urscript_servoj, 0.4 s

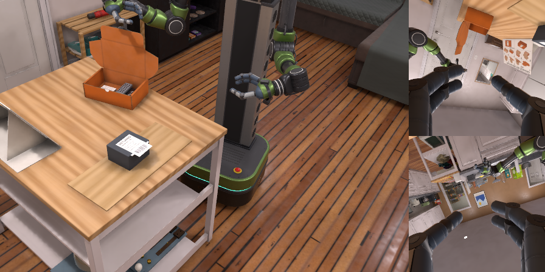R joints 47 10 118 75 -97 -137, 458 -312 396, 18 97 -16, -95 22 24, 40, tips 0 -29 145, 12 28 147, -12 28 147. L joints 26 1 103 70 -80 -157, 502 172 251, 1 -99 -17, 97 5 -24, 40, tips 0 29 145, 12 -28 146, -12 -28 146. Torso joints 668. Base. Camera 1759 576 1051, -72 -30 -63, -43 90 6
servoj([0.8268, 0.1795, 2.0600, 1.3062, -1.6926, -2.3987]) # right
rq_move(174) # right
set_thumb([0.000, -0.029, 0.145]) # right
set_index([0.012, 0.028, 0.147]) # right
set_middle([-0.012, 0.028, 0.147]) # right
servoj([0.4490, 0.0240, 1.8049, 1.2174, -1.3936, -2.7334]) # left
rq_move(174) # left
set_thumb([0.000, 0.029, 0.145]) # left
set_index([0.012, -0.028, 0.146]) # left
set_middle([-0.012, -0.028, 0.146]) # left
set_torso([0.668])
set_base([0.000, 0.000, 0.0000])

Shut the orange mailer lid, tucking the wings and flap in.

servoj([0.8257, 0.1794, 2.0599, 1.3054, -1.6918, -2.3983]) # right
rq_move(175) # right
servoj([0.4492, 0.0250, 1.8032, 1.2176, -1.3938, -2.7338]) # left
set_thumb([0.000, 0.030, 0.145]) # left
set_index([0.012, -0.027, 0.146]) # left
set_base([-0.029, -0.124, 0.0521])
